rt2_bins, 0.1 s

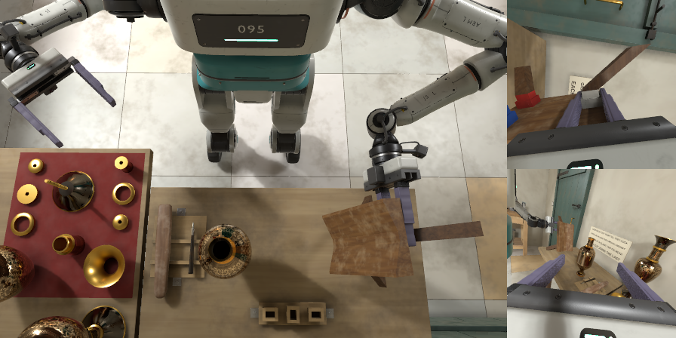R 266 -357 316, 67 73 -10, 74 -66 15, 128. L 509 312 270, 100 7 -1, -1 28 96, 42. Base. Camera 552 12 1007, -25 -1 -97, -1 100 0

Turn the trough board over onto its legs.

0 128 128 128 128 128 128 0 126 124 125 105 126 131 190 128 128 128
